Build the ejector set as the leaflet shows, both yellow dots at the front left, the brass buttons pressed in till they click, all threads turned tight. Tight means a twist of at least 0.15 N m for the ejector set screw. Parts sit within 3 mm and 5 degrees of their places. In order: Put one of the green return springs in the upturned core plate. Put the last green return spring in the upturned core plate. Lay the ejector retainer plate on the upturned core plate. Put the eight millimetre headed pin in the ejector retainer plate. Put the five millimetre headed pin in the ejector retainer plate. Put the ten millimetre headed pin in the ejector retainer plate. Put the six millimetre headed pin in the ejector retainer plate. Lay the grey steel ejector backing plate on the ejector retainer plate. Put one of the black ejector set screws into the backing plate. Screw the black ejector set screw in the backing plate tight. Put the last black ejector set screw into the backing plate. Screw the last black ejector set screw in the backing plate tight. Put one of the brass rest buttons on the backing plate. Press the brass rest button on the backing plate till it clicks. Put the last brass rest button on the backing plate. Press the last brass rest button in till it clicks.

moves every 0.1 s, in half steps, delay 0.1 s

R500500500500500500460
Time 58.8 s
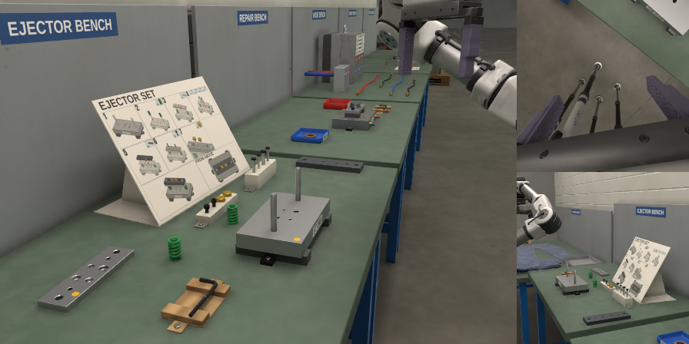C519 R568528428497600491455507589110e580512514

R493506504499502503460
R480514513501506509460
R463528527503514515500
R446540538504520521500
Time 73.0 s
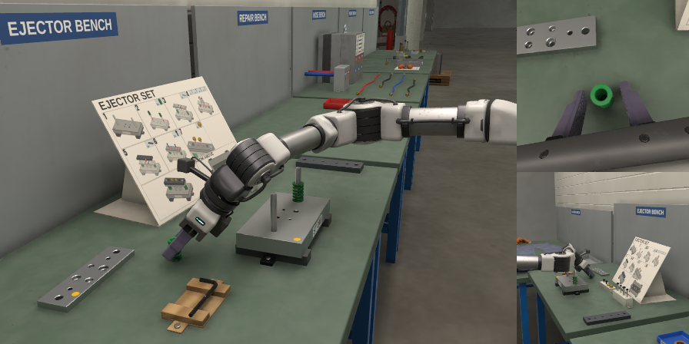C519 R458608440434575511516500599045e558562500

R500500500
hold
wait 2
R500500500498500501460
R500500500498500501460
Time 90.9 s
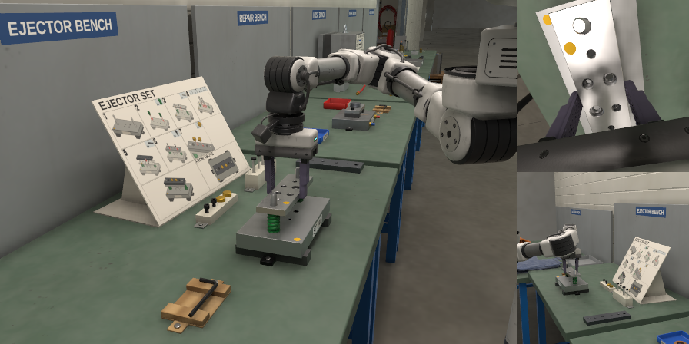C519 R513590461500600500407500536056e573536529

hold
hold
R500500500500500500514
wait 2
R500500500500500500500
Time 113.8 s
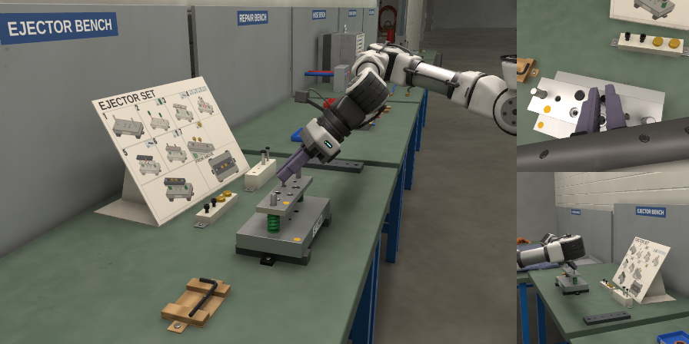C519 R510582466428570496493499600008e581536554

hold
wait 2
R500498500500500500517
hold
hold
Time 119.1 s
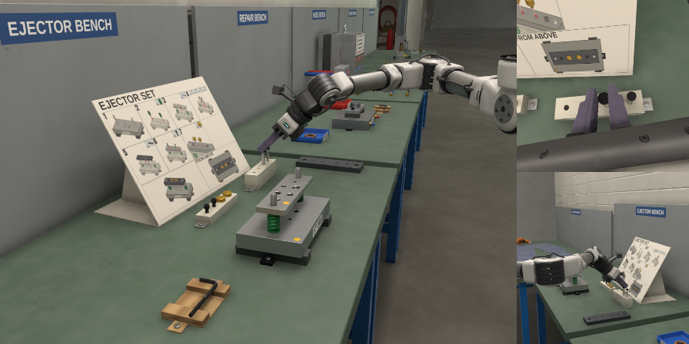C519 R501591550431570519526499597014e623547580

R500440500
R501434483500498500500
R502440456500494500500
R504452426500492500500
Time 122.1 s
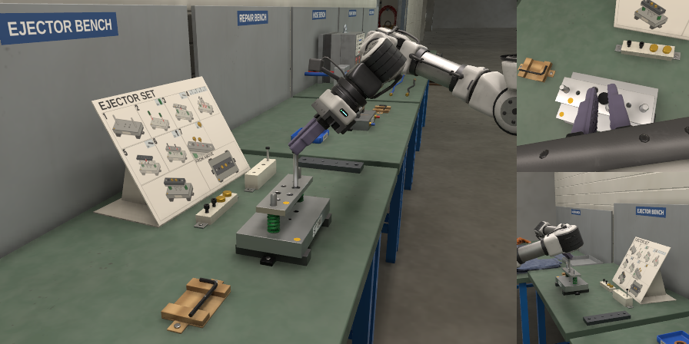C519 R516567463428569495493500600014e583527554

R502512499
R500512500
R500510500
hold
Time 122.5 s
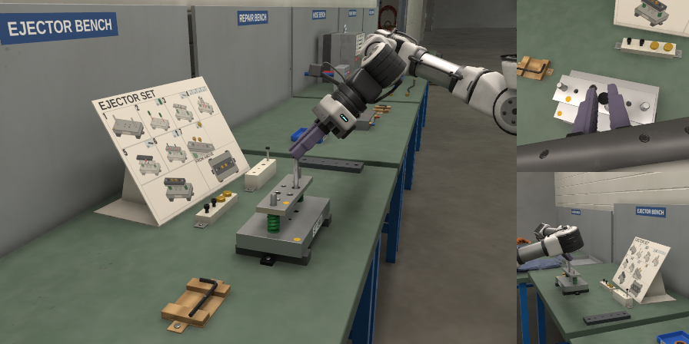C519 R517570463428570495493500600014e583528554

hold
hold
R500514500
R500530500
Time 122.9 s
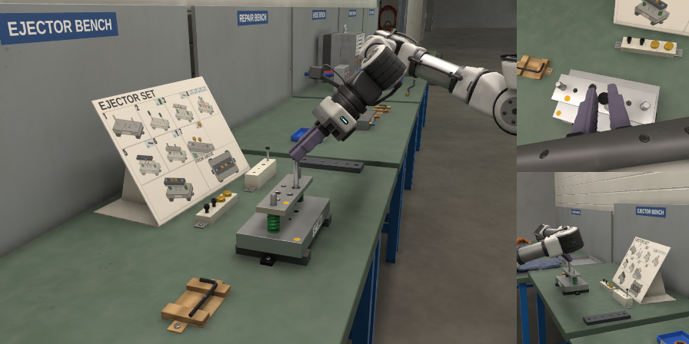C519 R517571463428569495493500600014e583528554

R500540500
R500542500
R500538500
R500530500
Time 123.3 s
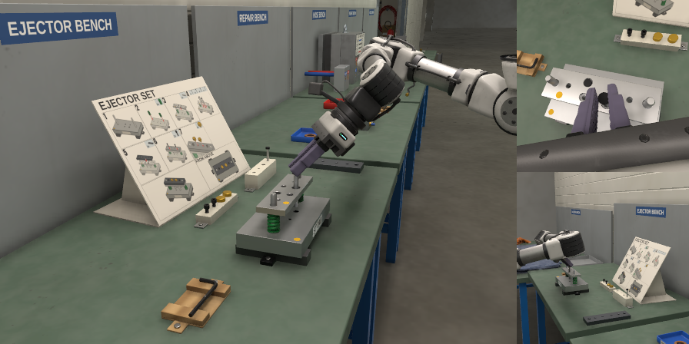C519 R517578464428570495493499600014e582532554

R502526499
R502524499
hold
R500504500
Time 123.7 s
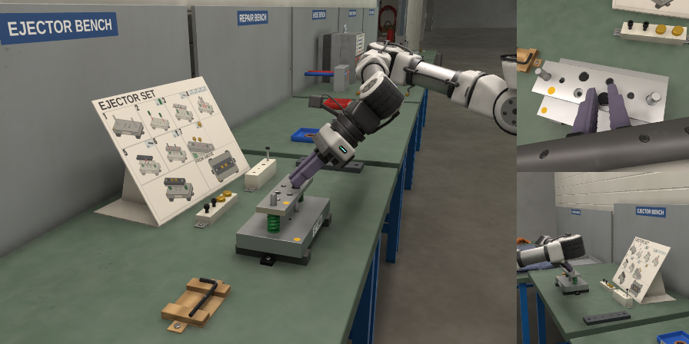C519 R517584463428569495493500600014e580535554

hold
hold
R500500500500500500510
R500500500500500500507
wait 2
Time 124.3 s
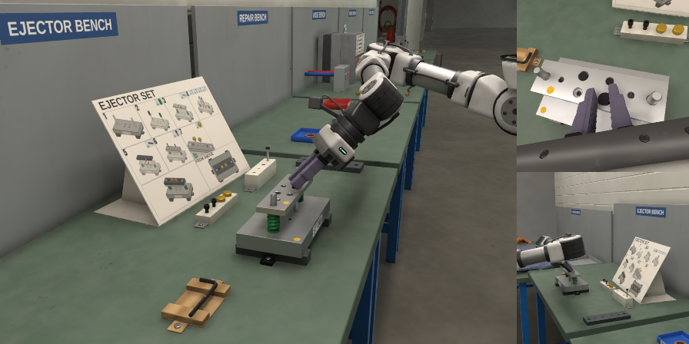C519 R517585463428570495493500600016e580536554

R500492500
R499478503
R498464518500502500500
R497456543500506500500
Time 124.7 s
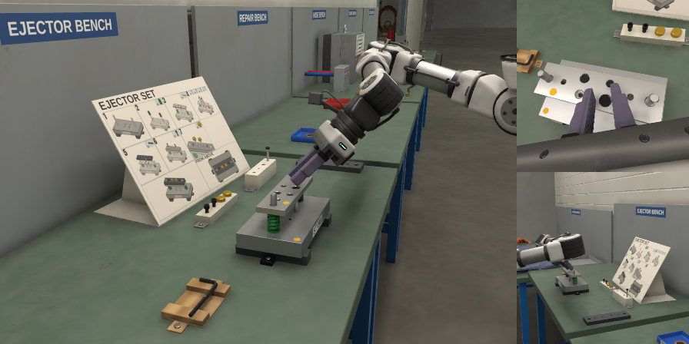C519 R517583464428570495493500600021e581535554

R497454572499510498500
R496458596501512497500e571480549
R493470613501516497500
R492490620500516500500
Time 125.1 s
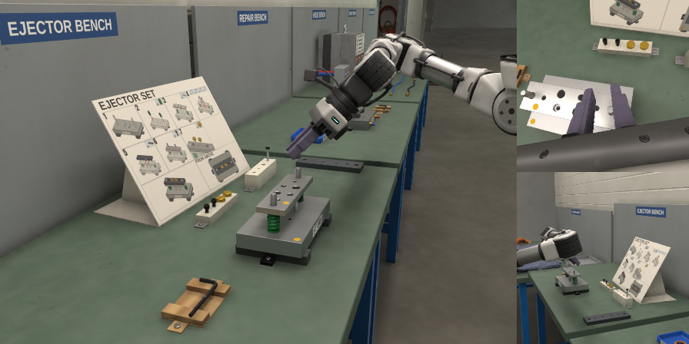C519 R516573481429570501500499600021e591531562

R492508620500516500500
R494520621500516500500
R492524620500518500500
R492524620500518500500
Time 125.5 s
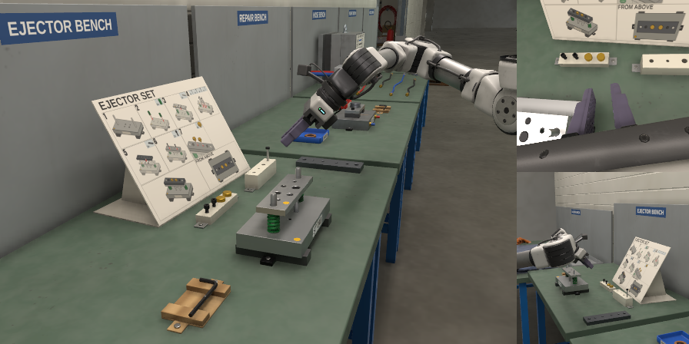C519 R514574503430571508511500599021e608534573

R492524620500516500500e563516523
R494524621500516500500
R494524621500518500500
R493524617501516502500
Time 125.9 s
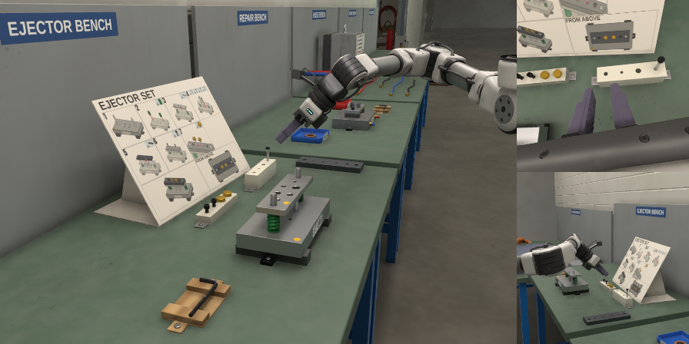C519 R512580532431571517525500597021e622538578

R493522605501514502500
R494520590501512502500
R491520566501510502500
R488518539
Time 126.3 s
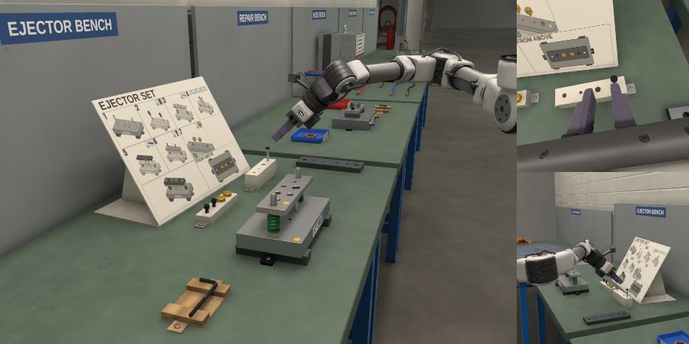C519 R511585553433570524534500594021e630543581

R488514518
hold
hold
hold
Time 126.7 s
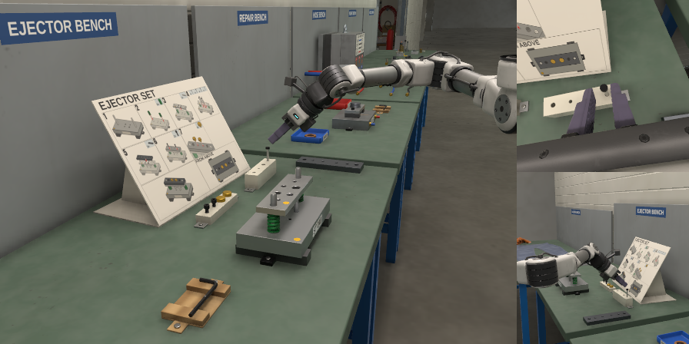C519 R509587557433570525535500594021e630546581

R500500500
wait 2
R489510505500502500500
R479522509
R475526509
R479522509
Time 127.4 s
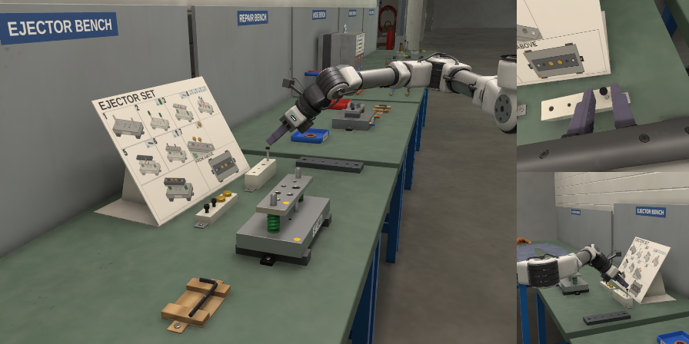C519 R507589558433570526536500593021e628547581

R489512505
hold
hold
R500500500
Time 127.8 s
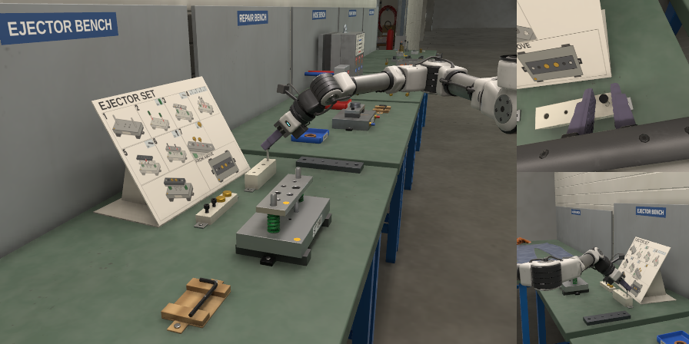C519 R504592559433570526536500593021e626549581

hold
hold
R500500500498500501478
hold
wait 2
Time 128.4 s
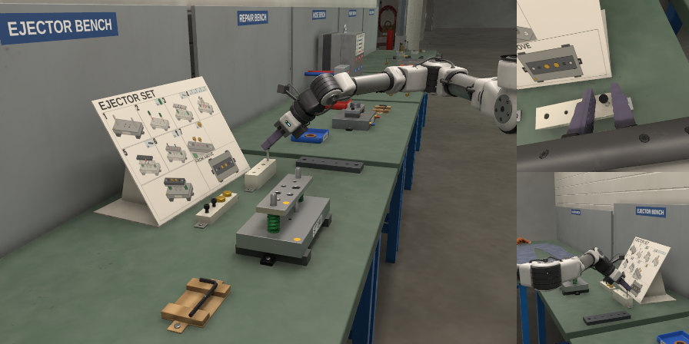C519 R504592559433569526536500593021e626549581

hold
hold
R500492500
R500478500
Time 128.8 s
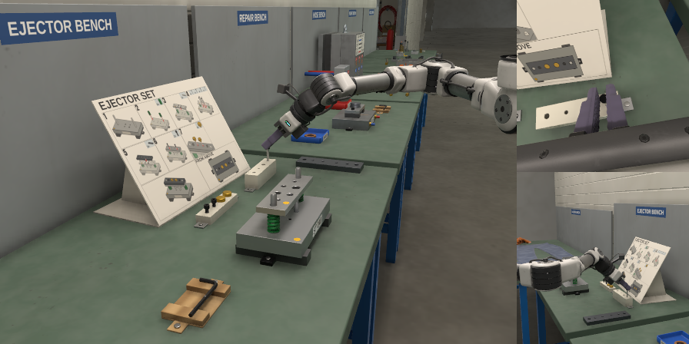C519 R504592559433570526536500593010e626549581

R500460500e501466497
R500444500e499460496
R501436490502498499500
R502438470499496498500
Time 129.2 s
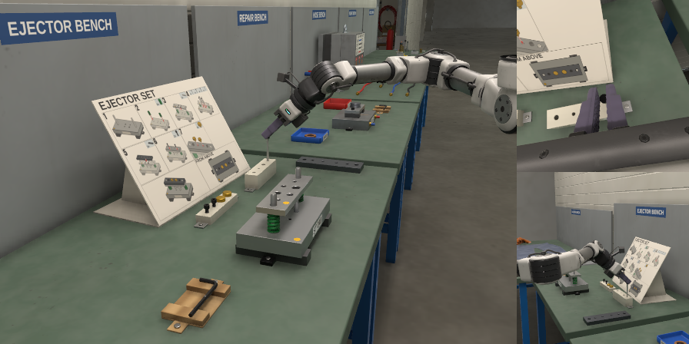C519 R504583559433569526536500593010e626544580

R503448443499494498500
R507462416501490497500
R508472399502488499500
R509476394500488500500
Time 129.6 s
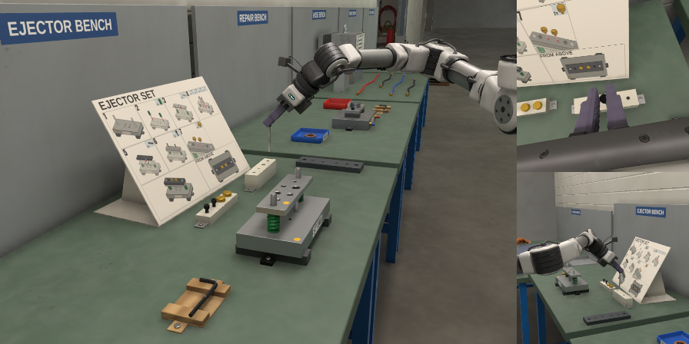C519 R505573545433570522531500595010e624537578

R509476394499486498500
R507476395499486498500
R507476395499486498500
R509478394500486500500
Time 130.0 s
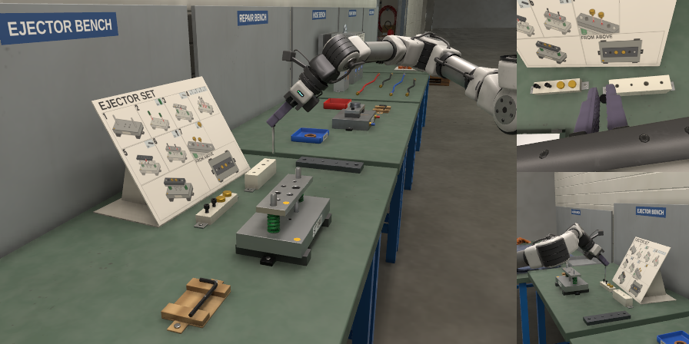C519 R507568525431571516523500597010e615532575

R509482394500488500500
R508486392500488500500
R508488392500486500500
R508492392500486500500
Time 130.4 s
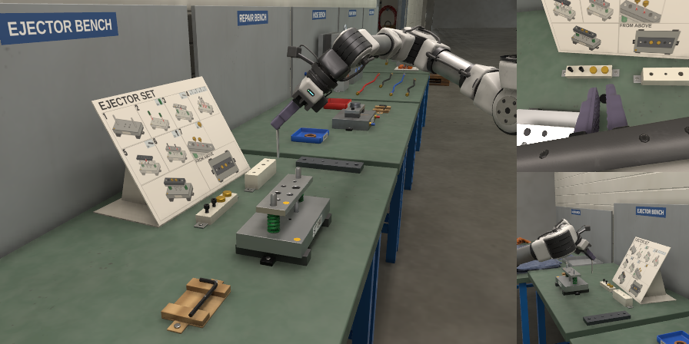C519 R509564499430571509512500599010e604527569

R508494392500486500500
R510496391498486501500
R510496391498486501500e434498447
R508494392499488503500e428516445
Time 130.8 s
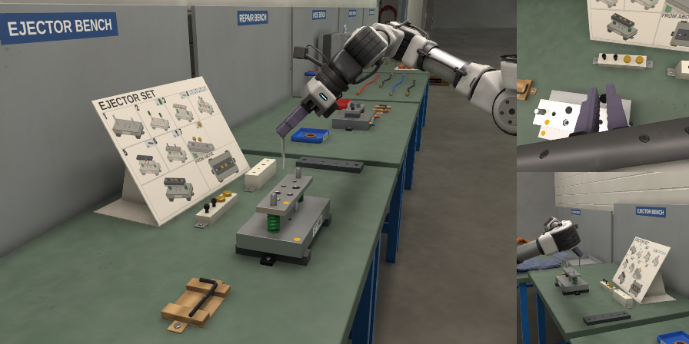C519 R511563476429571501502500600010e592524559

R506498400499488503500e434516443
R507508412500488500500
R505514439500492500500
R504522469
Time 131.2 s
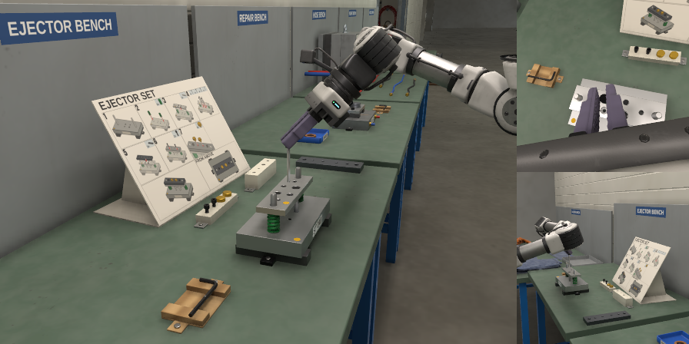C519 R513563456429570496493500600010e578526548

R502522492
R500512500
hold
hold
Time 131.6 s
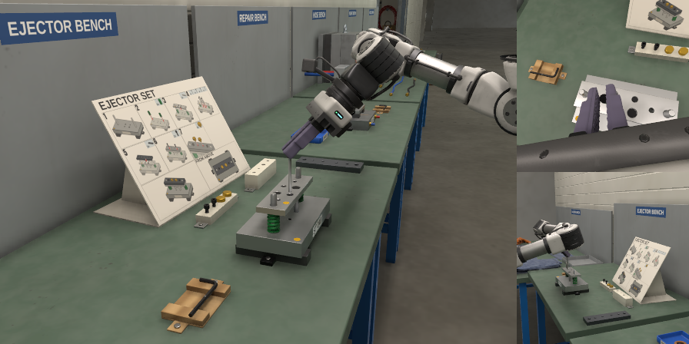C519 R513566454429570495493500600010e576527545

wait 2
R500502500501500502500
R501506502
R501508502501500502500
R501510502
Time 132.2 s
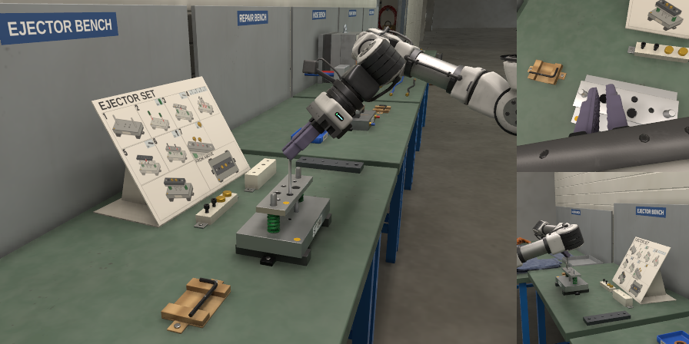C519 R513567454428569495493500600010e576527545

R500512500
R500512500
R500512500
R500510500
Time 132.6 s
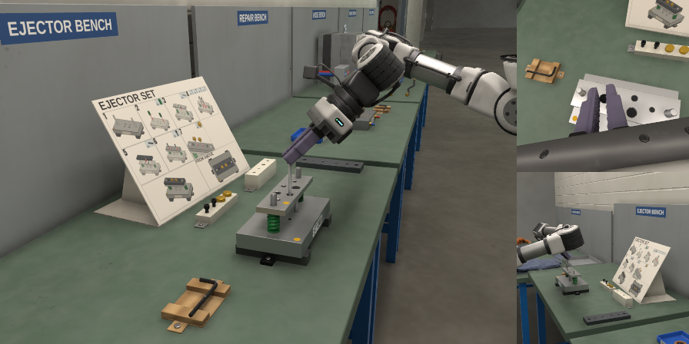C519 R513570454428569495493499600010e575528545

hold
hold
hold
R500514500
R500530500
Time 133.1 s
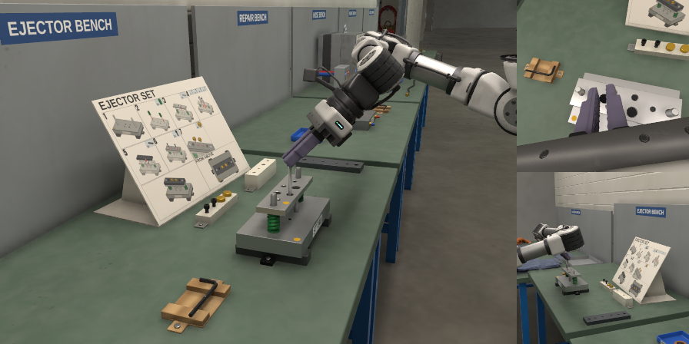C519 R513571454428569495493499600010e575528545

R500542500
R500544500
R502538499
R502530499
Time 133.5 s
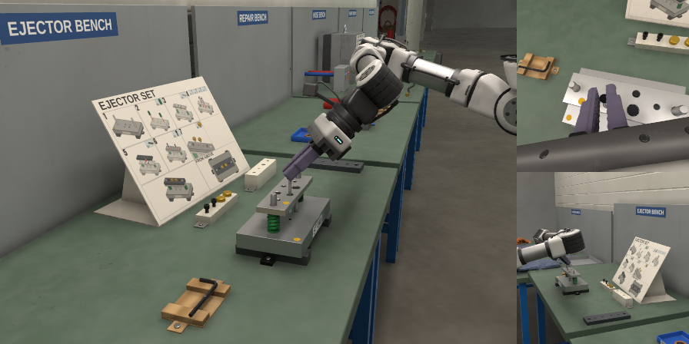C519 R513577454428569495493499600010e574532546

R500526500
R500526500
R500516500
hold
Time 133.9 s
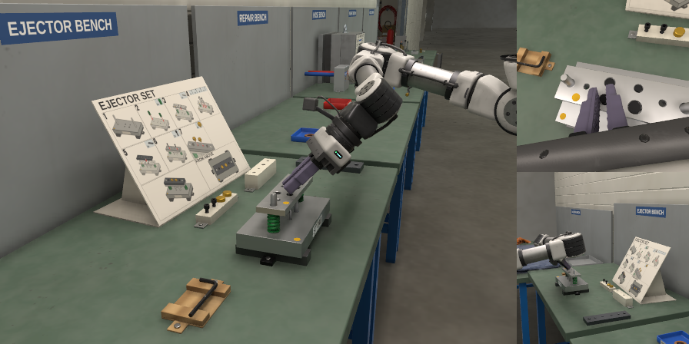C519 R513584454428569495493499600010e573535546

hold
R500500500500500500540
R500500500500500500540
R500500500500500500540
R500500500500500500540
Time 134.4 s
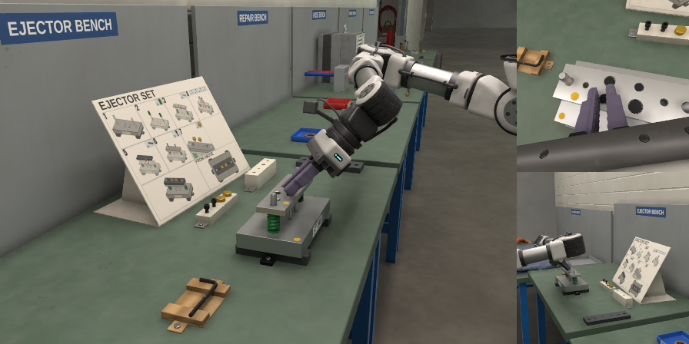C519 R513585454428569495493499600010e573536546

R500500500500500500540
R500500500500500500539
hold
hold
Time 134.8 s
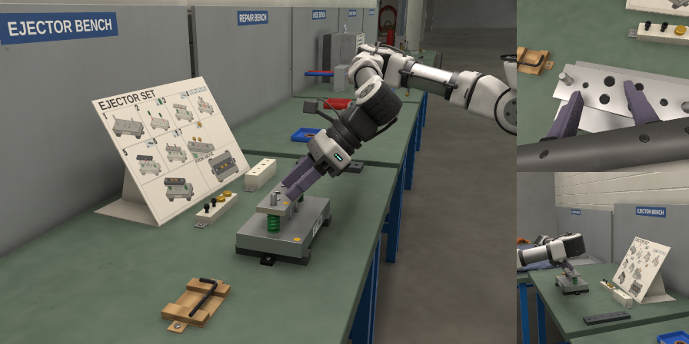C519 R513585454428569495493499600061e573536546

hold
hold
R500498500
R499484503
R502470511501500497500
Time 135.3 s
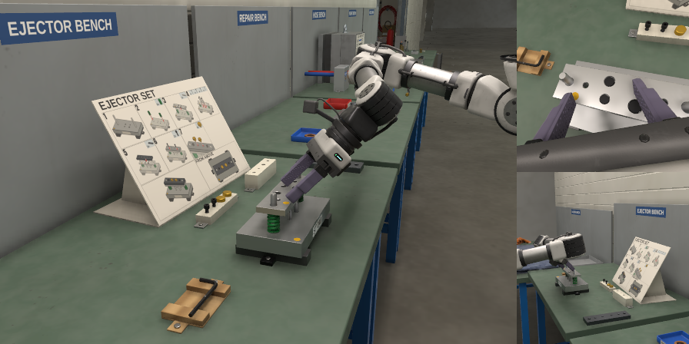C519 R513585454428569495493499600076e573536546

R512464533497502492500
R521462561497506488500
R528464590493508483500
R533470605493508478500
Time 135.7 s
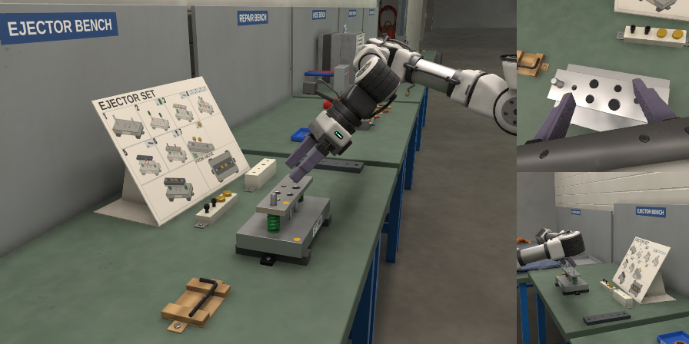C519 R515578461431573496495501600076e579533551

R537484615494510476500
R538498616494512476500
R539512618494512476500
R539522618494512476500
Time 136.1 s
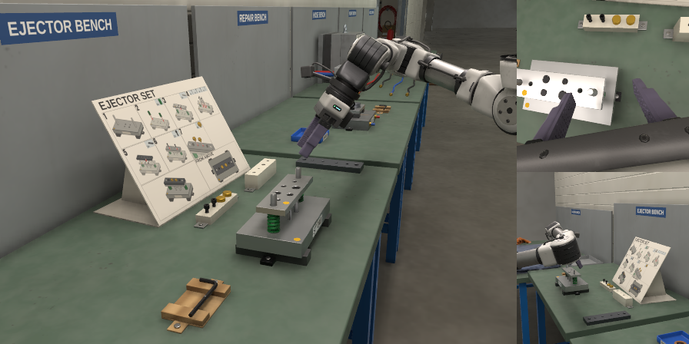C519 R523574484444583496503506600076e597534567

R538528616495512474500
R538528616496512476500
R538526616496512476500
R538526616496514476500
